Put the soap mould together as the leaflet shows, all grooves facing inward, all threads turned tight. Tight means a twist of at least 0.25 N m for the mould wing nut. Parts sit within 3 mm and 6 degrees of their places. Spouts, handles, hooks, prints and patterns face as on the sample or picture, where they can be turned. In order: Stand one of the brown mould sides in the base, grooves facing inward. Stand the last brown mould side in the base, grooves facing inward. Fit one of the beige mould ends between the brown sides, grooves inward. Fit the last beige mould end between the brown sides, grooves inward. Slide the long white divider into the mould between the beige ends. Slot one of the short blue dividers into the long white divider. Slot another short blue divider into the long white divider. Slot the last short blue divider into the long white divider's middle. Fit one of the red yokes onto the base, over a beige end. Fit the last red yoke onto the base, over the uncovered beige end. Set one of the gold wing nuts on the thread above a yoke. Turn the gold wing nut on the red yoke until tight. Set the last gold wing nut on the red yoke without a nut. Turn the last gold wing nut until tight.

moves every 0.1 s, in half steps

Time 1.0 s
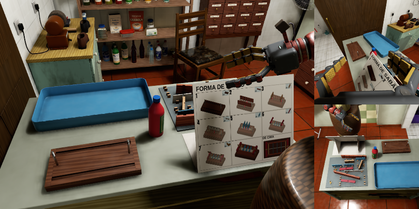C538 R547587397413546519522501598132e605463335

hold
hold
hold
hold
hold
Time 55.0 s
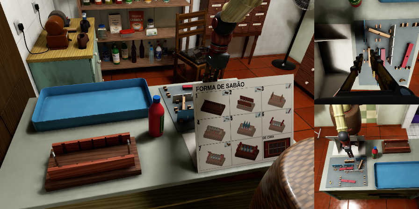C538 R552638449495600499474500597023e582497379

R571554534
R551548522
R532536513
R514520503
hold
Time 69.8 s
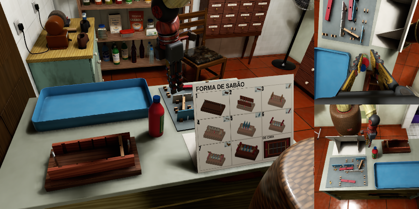C538 R512616425514599508547500412025e562485360

R526526534502464496500
R523526533503462498500
R523528533503462498500
R522530531503462498500
R522530531503462498500
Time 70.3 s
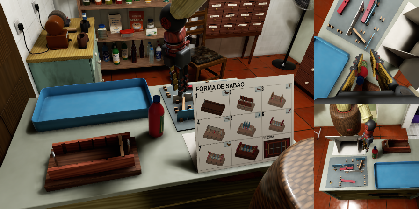C538 R517625434513598514575500433025e562488365

R522530531504462500500
R520530532504462500500
R519530531504462500500
R519530531504462500500
R520532528504462500500
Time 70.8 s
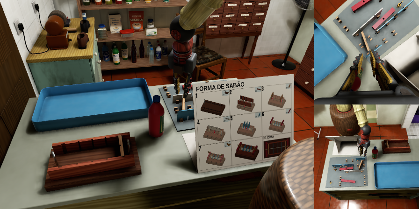C538 R521634443507597521593501463025e563492370

R519534531506464499500
R521542534504466500500
R522548536504468500500
R519544531503478501500
R514534519503490501500
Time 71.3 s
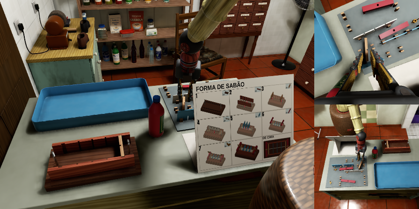C538 R526646452502597525599501489025e564499377

R507518507
hold
hold
hold
R503516501
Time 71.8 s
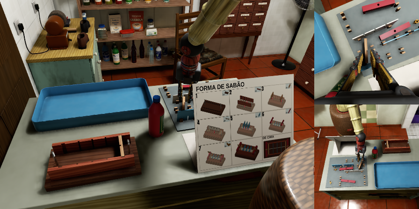C538 R526648452501596526599502489025e564500378

R501534502
R503548501
R502548499
R503542498
R502528499
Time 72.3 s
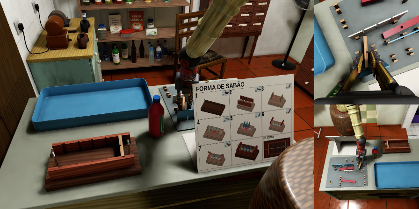C538 R526660453502597526599501489025e561509383

R502512499
hold
hold
R502496499500498500475
hold
hold
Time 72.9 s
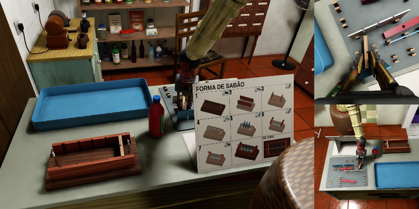C538 R526661453502597526599501490025e561510383

hold
hold
hold
hold
hold
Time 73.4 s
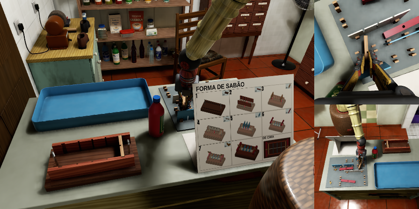C538 R526661453502597526599501490011e561510383

hold
hold
hold
hold
R503484498
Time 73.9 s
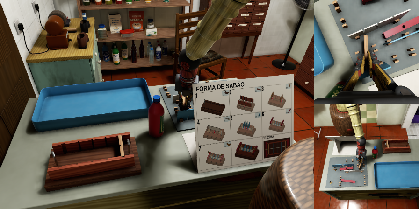C538 R526661453502597526599501490010e561510383

R503470498
R502448499
R503438498
R502438499
R503452498
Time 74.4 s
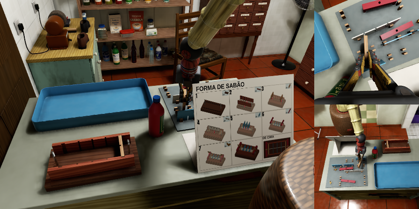C538 R526650452501596526599501490010e563501379

R502472499
hold
R502498499
hold
R502492499
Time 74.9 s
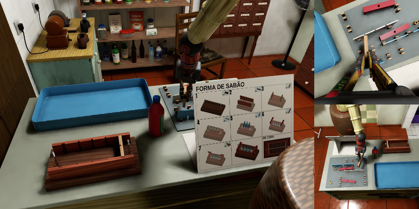C538 R526646453502597526599501490010e564499379

R498478497
R488460496
R465442493
R444432490500498500500
R426430487500494500500
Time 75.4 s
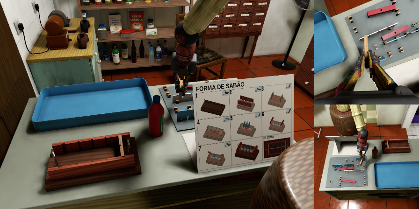C538 R519636451501596526600501490010e562494374

R418436485498494501500
R412442484498494501500
R412446484498492501500
R410450481501492502500
R410454476501492502500
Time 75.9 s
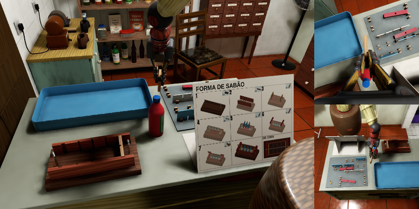C538 R496621446500597526600501497010e555490369

R411462466500492500500
R411466459498492501500
R413474451499492503500
R416482444501492502500
R420490437501492502500
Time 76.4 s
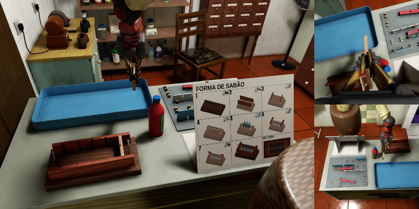C538 R472615435498597526600501504010e545491363

R424498432500492500500
R428504427498492501500
R432512422498494501500
R438514419499494503500
R439516418501492502500
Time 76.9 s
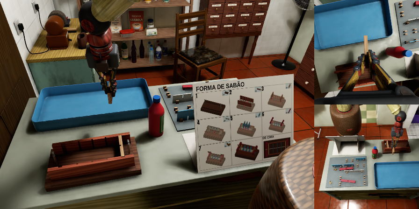C538 R452617415497597525599501510010e535495355

R442518418500492500500
R442518418498492501500
R439518418498492501500
R439520418498492501500
R439522418498492501500
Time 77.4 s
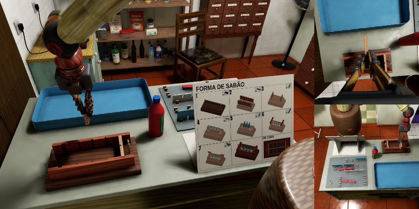C538 R436623393495597525599500517010e525501346

R442524418499492503500
R443530420501494502500
R446538425501494502500
R454548437
R464552450498496501500
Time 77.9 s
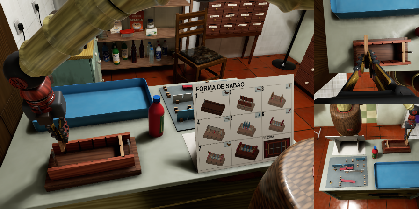C538 R421633373494597525597500522010e514512337

R481548469
R494536487
R502516499
R504502500
hold
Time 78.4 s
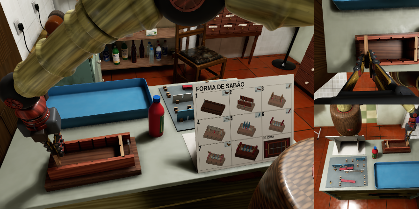C538 R418642369493597524597501523010e511518336

hold
hold
hold
R503502501
R504510500
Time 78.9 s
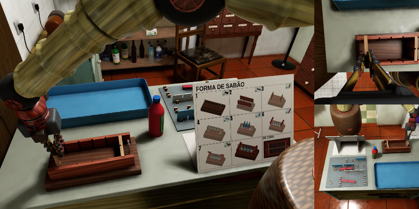C538 R418642369493597524597501523010e511518336

R504514500501500502500
R503510501
R502502499
Re496528500
hold
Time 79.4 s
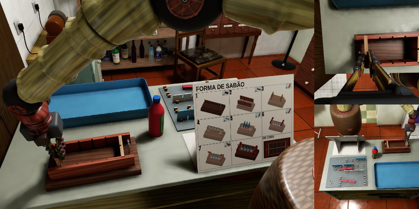C538 R418646369493597524597501523010e510520336

hold
R502512499
R502528499
R502540499
R502536499
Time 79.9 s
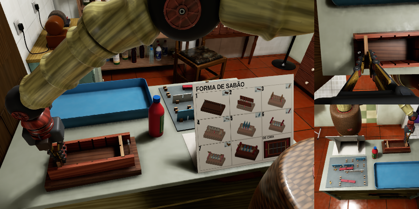C538 R418651369493597524597501523010e509525336

R502528499
R502520499
hold
R502500499
hold
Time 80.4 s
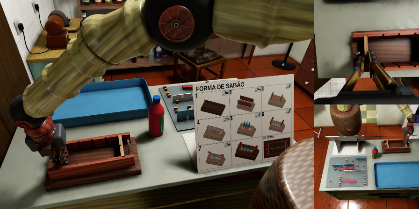C538 R418656369493597525597501523010e508528336

hold
R502500499500500500512
hold
hold
R503500498499500503500
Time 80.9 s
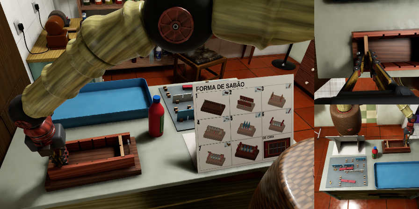C538 R418656369494597525597500523014e508528336

hold
hold
hold
hold
hold
hold
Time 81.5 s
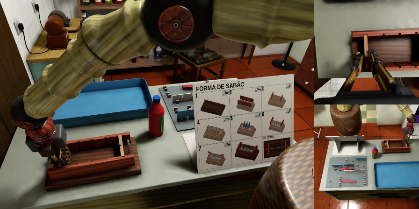C538 R418657369493597524597501523022e508528336

R502478499
R502458499
R502438499
R509430504500500500495
R525422522503496501500
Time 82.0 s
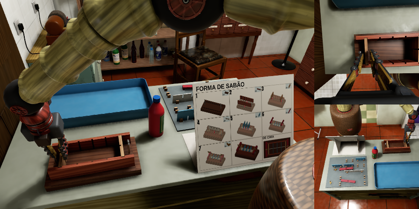C538 R419644369492597525597502524022e511520336

R544426544506490501500
R561442563510482501500
R568458575514478503500
R572474578518472506500
R572480578519470507500
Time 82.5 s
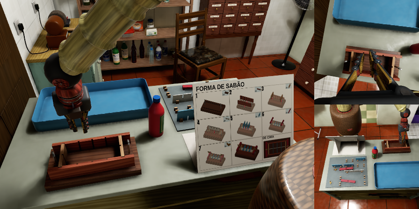C538 R435633388482593533590502543017e524504341

R573486579517468508500
R573486579517468508500
R573488579514470508500
R572488578514470508500
R572488578512468509500
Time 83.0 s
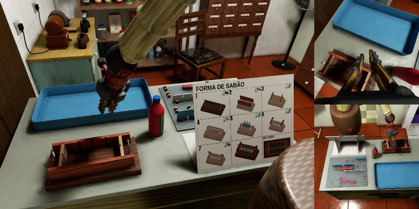C538 R453630409465586538574501567017e541496349

R575490576511468510500
R575488578509470511500
R575488578508470509500
R572488578508468509500
R574492577507468507500
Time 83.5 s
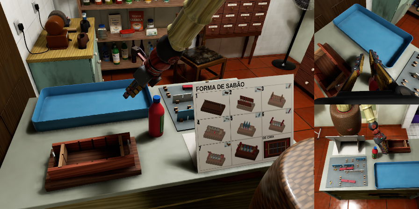C538 R471628431447579531551501586017e556493361

R577494574506470506500
R578496572503470505500
R582502567503468505500
R583504566502468503500
R587508564501470502500
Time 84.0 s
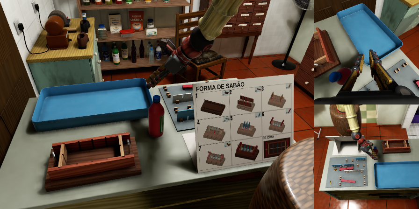C538 R492628450436575516525500597017e567493380

R586510562501470502500
R589516555501468502500
R590516554500468500500
R593520551499468498500
R593522551499470498500
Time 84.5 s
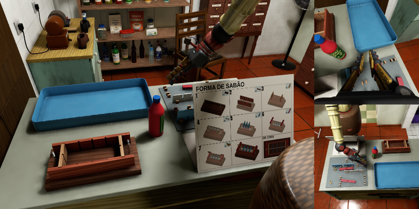C538 R515634465434575497496501600017e580502398

R592526549502470499500
R588528547502472499500
R582532541501480497500
R573534537501486497500
R550530528
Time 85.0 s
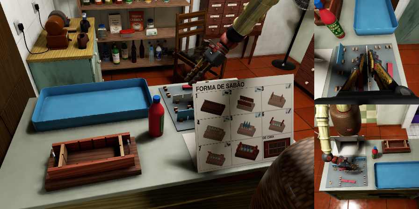C538 R537643477437576484476500597017e591516412

R528526515502498499500
R512514504
hold
R498496497500500500500
hold
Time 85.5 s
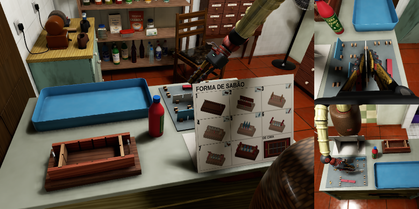C538 R539645478437576484475500597017e593520414

hold
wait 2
R498496497
R497496495
hold
hold
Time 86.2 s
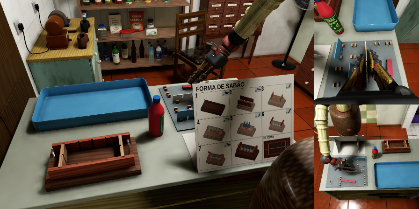C538 R539646478437576484476500597017e593520414

hold
R500512496
R499528494
R496542493498500501500
R496544498
R501548497
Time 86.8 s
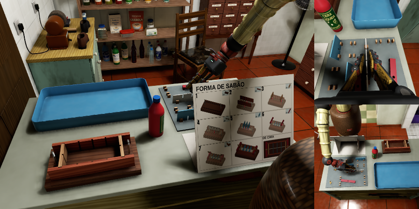C538 R538654478437575483475501597017e593526416

R501542497
R501534497
R499524498
R499512498
hold
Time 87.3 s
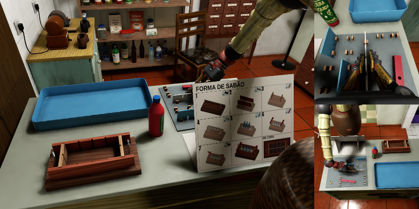C538 R538663478436575483475501597017e593533418

hold
R501496497502500499483
hold
hold
hold
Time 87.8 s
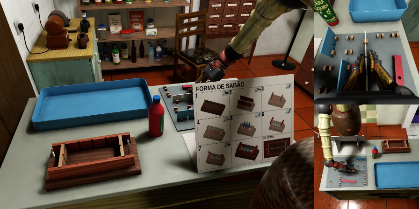C538 R538663478437576484476500597016e592533418

hold
hold
hold
hold
hold
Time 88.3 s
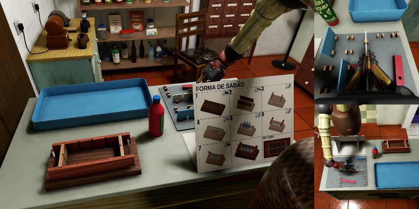C538 R538663478437576484475500597003e592533418

hold
hold
hold
R499482498
R499468498
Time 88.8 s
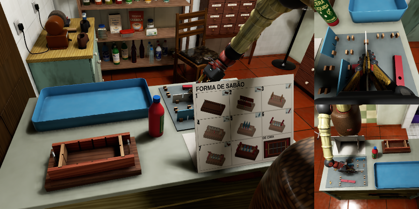C538 R538662478437576484476500597003e592532418

R501448497
R501436497
R501438497
R498452497
R498474497
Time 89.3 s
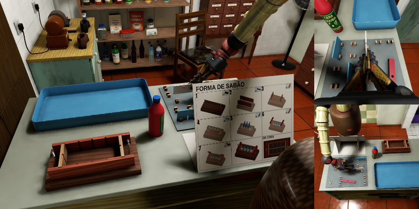C538 R538649478437576484476500597003e593522415

R499488498
hold
hold
R493478493
R483460487
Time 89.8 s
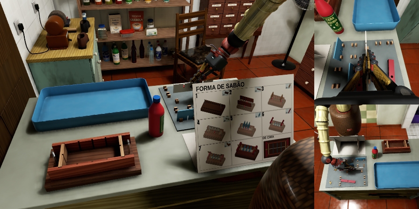C538 R538647477437576484476501597003e593520414

R461444475500500500500
R439440463
R422442454
R415450451
R414456450
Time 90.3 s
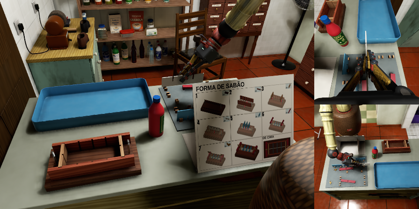C538 R522633468437576484476500597003e584508405

R413458451
R413462448
R413464448
R413462451
R413462451
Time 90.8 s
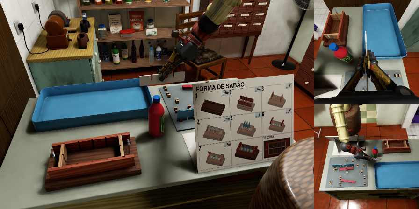C538 R499624455437576484476501597003e573499396

R414464450
R414464450
R415464447
R417468443
R420474437
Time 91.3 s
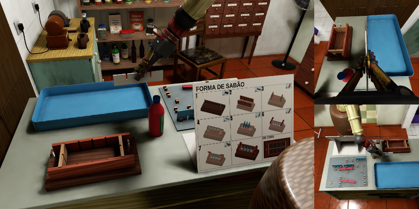C538 R475616440437576483476501597003e562493386

R424482432
R427490425501500502500
R434498421
R442506414
R448512412
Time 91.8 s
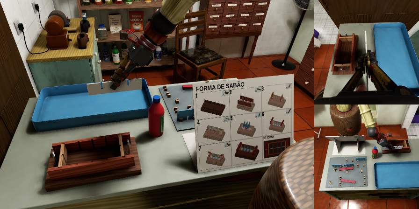C538 R456615420437576484476500597003e553490375

R456522407
R463528407
R471536408
R473542408
R474548410
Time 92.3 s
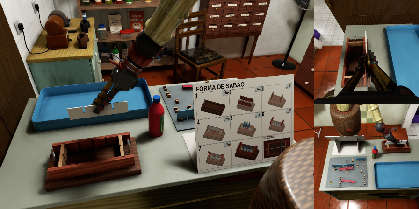C538 R446624396437576484476500597003e545493365

R476552416e457530477
R481560432
R484562448
R493556469
R499538487
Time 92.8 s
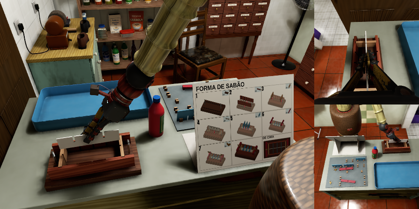C538 R441640380437576484476501597003e537502360

R503518498
hold
hold
hold
hold
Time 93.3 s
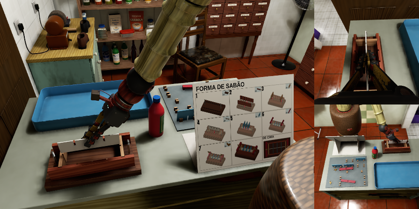C538 R441643379437576484476500597003e536504360

hold
R504496500
R506496501
hold
R504496500
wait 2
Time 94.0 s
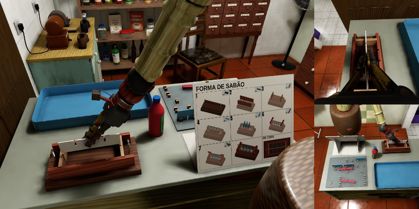C538 R441643380437576484476500597003e536504360

R503502498
R503510498
R502516499
R502512499
R502504499
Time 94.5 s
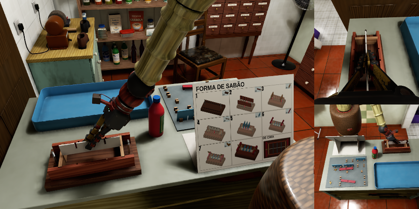C538 R441647380437576484476501597003e535507361

R503498498
hold
hold
R503512498
R502530499
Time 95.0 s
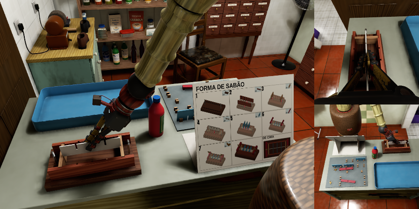C538 R441649380437576484476501597003e535508361

R502540499
R502536499500502500500
R503528498
R503520498
hold
